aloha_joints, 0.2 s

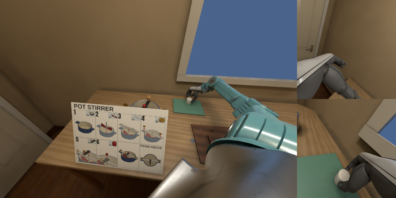R joints -3 65 21 57 88 -55 -28, 376 -693 39, 5 16 -99, 96 -28 0, 20, tips 15 22 124, 15 72 125, 6 43 73. L joints 80 37 -20 103 72 -83 80, 531 160 523, 18 -88 -45, -98 -18 -3, 96, tips 15 12 123, 21 -106 124, 4 -106 125. Torso joints 357. Base. Head -40 40. Camera 117 -55 553, 58 -49 -64, -64 -76 0
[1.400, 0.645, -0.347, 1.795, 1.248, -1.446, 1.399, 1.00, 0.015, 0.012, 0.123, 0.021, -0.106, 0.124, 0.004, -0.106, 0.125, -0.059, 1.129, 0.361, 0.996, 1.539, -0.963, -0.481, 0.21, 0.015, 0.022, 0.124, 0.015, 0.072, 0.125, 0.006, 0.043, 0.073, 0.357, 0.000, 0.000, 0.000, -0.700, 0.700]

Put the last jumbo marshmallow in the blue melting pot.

[1.400, 0.645, -0.347, 1.795, 1.248, -1.446, 1.399, 1.00, 0.015, 0.012, 0.123, 0.021, -0.106, 0.124, 0.004, -0.106, 0.125, -0.058, 1.129, 0.360, 0.995, 1.539, -0.963, -0.481, 0.05, 0.015, 0.028, 0.124, 0.015, 0.066, 0.124, 0.006, 0.043, 0.069, 0.357, 0.000, 0.000, 0.000, -0.700, 0.700]
